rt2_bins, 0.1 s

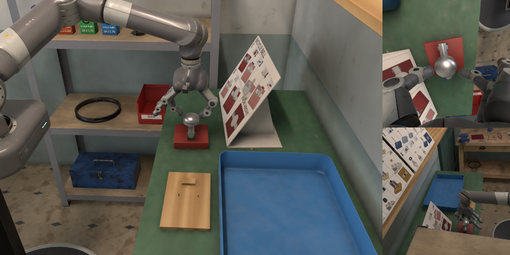R 580 292 926, 0 0 -100, -97 22 0, 54, tips 0 -40 163, 30 117 163, 0 38 165, -30 122 160. Camera 590 -734 1517, -1 85 -53, 100 1 0

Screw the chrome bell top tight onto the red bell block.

0 128 128 128 128 128 172 164 128 128 128 128 128 128 128 128 128 128 130 127
